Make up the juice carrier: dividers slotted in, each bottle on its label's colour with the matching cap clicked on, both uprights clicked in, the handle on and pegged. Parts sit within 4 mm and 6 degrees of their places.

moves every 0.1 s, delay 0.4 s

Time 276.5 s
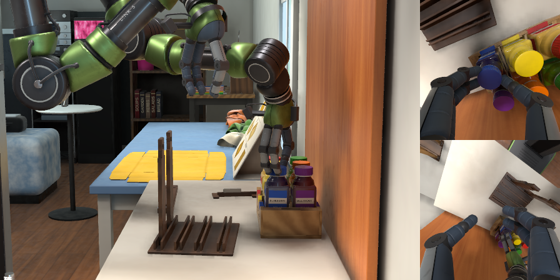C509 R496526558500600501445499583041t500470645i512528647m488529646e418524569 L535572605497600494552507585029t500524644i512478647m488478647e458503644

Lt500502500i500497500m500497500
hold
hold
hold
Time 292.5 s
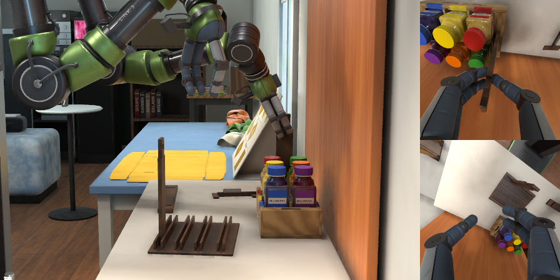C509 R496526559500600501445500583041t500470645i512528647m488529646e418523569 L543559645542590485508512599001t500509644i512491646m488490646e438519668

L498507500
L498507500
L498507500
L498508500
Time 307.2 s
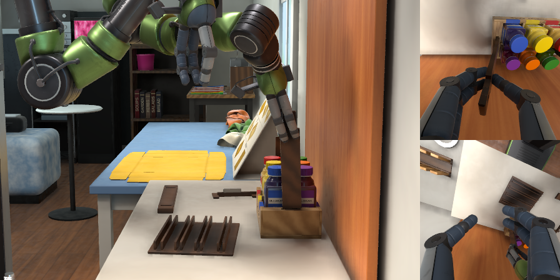C509 R493520543500600501460499592041t500470645i512528647m488529646e423523567 L539551588532595505509492599001t500509644i512490646m488491646e458494629

L498498501
L498498500
L497499498
L496499497
L495500497
L495500497
L495500497
hold
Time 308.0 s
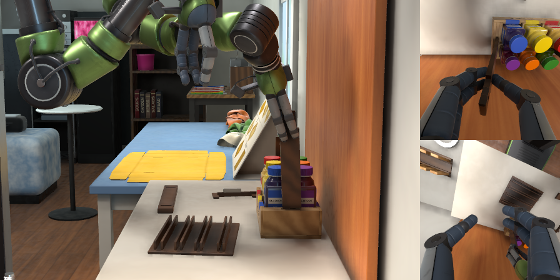C509 R493520543500600501460499592041t500470645i512528647m488529646e423523567 L538551587532595505509492599001t500509644i512490646m488491646e458493629

L498501500
L499501503498500500500
L499501507496500500500
L500500511494500500500
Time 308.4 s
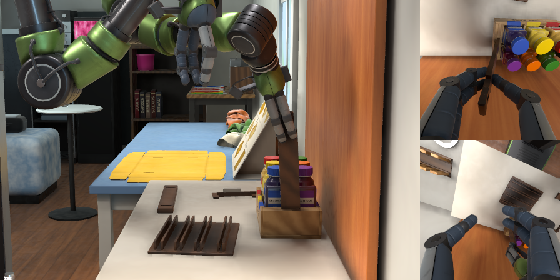C509 R493520543500600501460500592041t500470645i512528647m488529646e423523567 L537551586532595505509492599001t500509644i512490646m488491646e458493629

L502500514492499501500
L503499516491499502500
L504500517491499503500t500476487i500524487
hold
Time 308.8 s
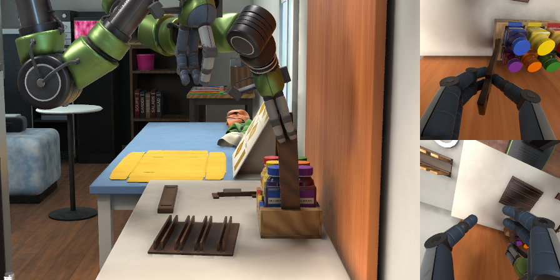C509 R493520543500600501460499592041t500470645i512528647m488529646e423523567 L537552587532595503509494599001t500509644i512490646m488491646e457495631

L501500508
hold
hold
hold
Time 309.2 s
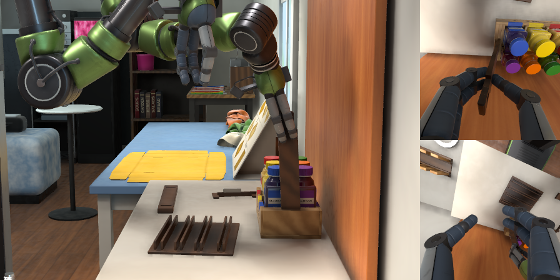C509 R493520543500600501460500592041t500470645i512528647m488529646e423523567 L538552591530595495508503600001t500509644i512490646m488491646e456499636

hold
L499499502
L500500503498500500500
L501501505497500501500
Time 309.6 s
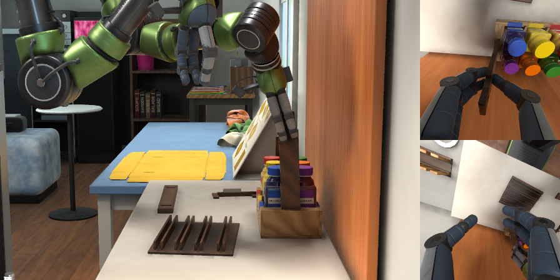C509 R493520543500600501460499592041t500470645i512528647m488529646e423523567 L538552592529595493508505600001t500509644i512490646m488491646e456500637

L502502507496501501500
L503503507496501501500
L503504507496500502500
L503503507
L503503507497500502500
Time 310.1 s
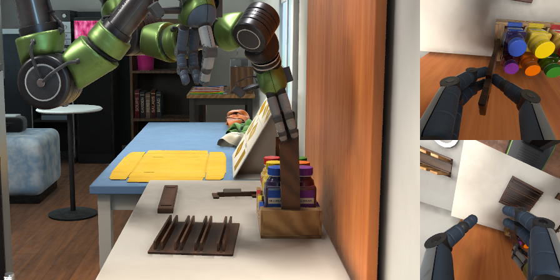C509 R493520543500600501460499592041t500470645i512528647m488529646e423523567 L539552593529595491508506599001t500509644i512490646m488491646e456501638

L502504506497500501500
L502505506497500501500
L502506505
L501506504498500501500
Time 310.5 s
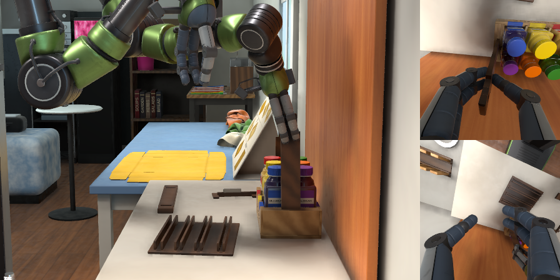C509 R493520543500600501460500592041t500470645i512528647m488529646e423523567 L540554594527596488508510599001t500509644i512490646m488491646e457501639

L500507503
L499507502
L499507502
L499506502
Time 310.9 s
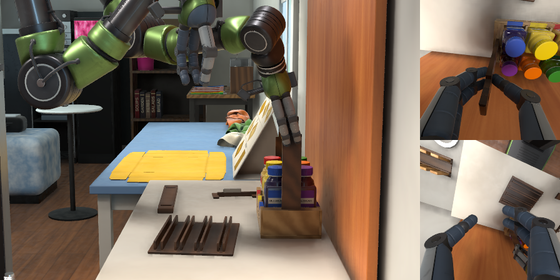C509 R493520543500600501460500592041t500470645i512528647m488529646e423523567 L541555596526595485508513599001t500509644i512490646m488491646e457502641

L499506501
L499506501
L499507501m500526485
L499507501
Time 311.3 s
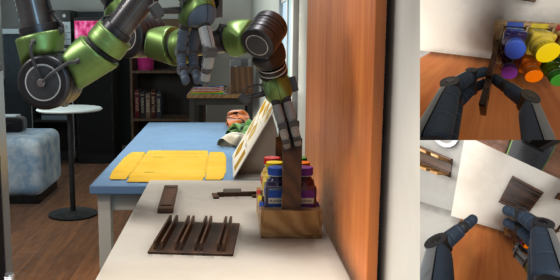C509 R493520543500600501460499592041t500470645i512528647m488529646e423523567 L541558596525596485508514599001t500509644i512490646m488491646e457502641

L499507501
L499506501
L499506501
L499506501
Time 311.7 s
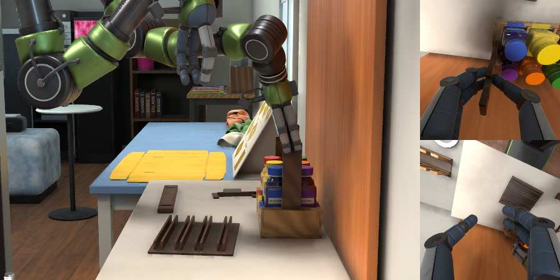C509 R493520543500600501460500592041t500470645i512528647m488529646e423523567 L541560596525596485508514599001t500509644i512490646m488491646e458502641

L499507501
L499507501
L499507501
L499508501
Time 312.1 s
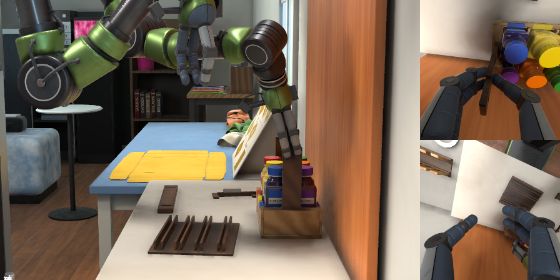C509 R493520543500600501460500592041t500470645i512528647m488529646e423523567 L541562596525596485508514599001t500509644i512490646m488491646e458502641

L499510502
L499512502
L498515502
L500500501500500500500t500473483i500521489m500523488
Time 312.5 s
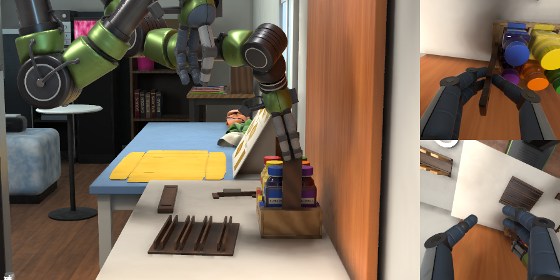C509 R493520543500600501460500592041t500470645i512528647m488529646e423523567 L541564596526595484508514599001t500509644i512490645m488491646e458501641

L500499502
hold
hold
hold
